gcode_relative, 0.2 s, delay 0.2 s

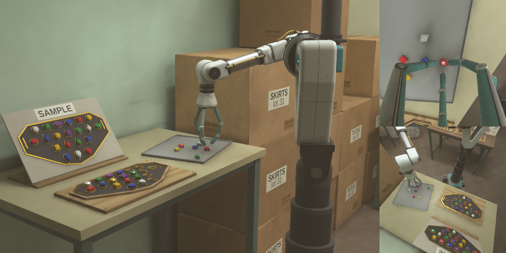R 372 -552 44, 0 0 -100, -76 65 0, 33, tips 0 -23 199, 20 11 199, -20 11 199. Base. Camera 157 1377 569, 14 -96 -23, -99 -15 0

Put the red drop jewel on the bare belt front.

G4 P0
